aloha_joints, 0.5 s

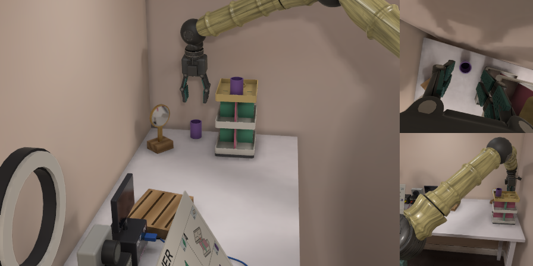R joints 124 29 11 61 -35 -64 76, 918 -552 158, 2 -10 -99, -98 -20 0, 59. Torso joints 589. Base. Camera 280 1058 765, 33 -86 -40, -93 -36 0
[2.166, 0.509, 0.200, 1.064, -0.607, -1.109, 1.325, 0.53, 0.589, 0.000, 0.000, 0.000]

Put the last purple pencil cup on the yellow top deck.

[2.110, 0.524, 0.219, 1.078, -0.637, -1.042, 1.312, 0.53, 0.588, 0.000, 0.000, 0.000]
